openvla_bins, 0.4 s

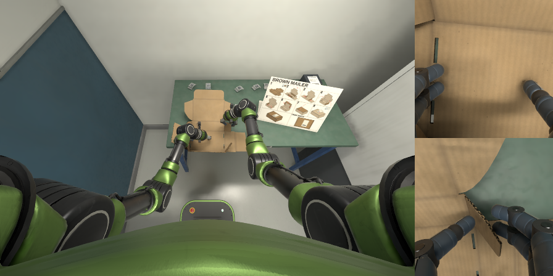R 141 -95 1009, 1 31 95, 100 3 -2, 19, tips 0 -19 146, 12 17 147, -12 17 147. L -47 4 1009, -2 16 99, 100 4 1, 94, tips 0 56 146, 12 -54 147, -12 -55 146. Base. Head 0 62. Camera 913, 0 -47 -88

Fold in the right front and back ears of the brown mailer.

128 128 128 128 128 128 6 128 133 128 128 123 128 128 122 128 128 128 128 128 128 128 158 128 128 128 128 128 128 128 129 129 128 128 128 128 128
